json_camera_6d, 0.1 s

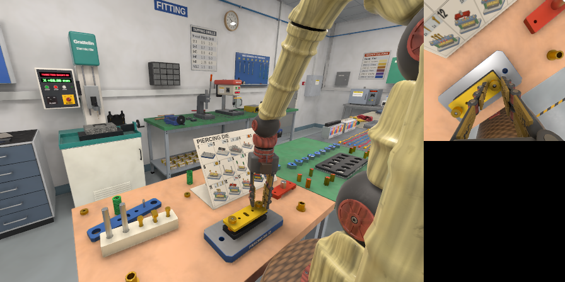R 170 213 681, 0 96 30, 100 -1 4, 33. Base. Camera 496, 1 -96 -29
{"arm": {"position": [0.170, 0.213, 0.681], "rotation": [-0.041, -0.296, 0.954, 0.999, -0.010, 0.039], "gripper": 0.033}, "base": [0.000, 0.000, 0.000]}

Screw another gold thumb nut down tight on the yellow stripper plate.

{"arm": {"position": [0.170, 0.213, 0.681], "rotation": [-0.040, -0.297, 0.954, 0.999, -0.010, 0.038], "gripper": 0.001}, "base": [0.000, 0.000, 0.000]}
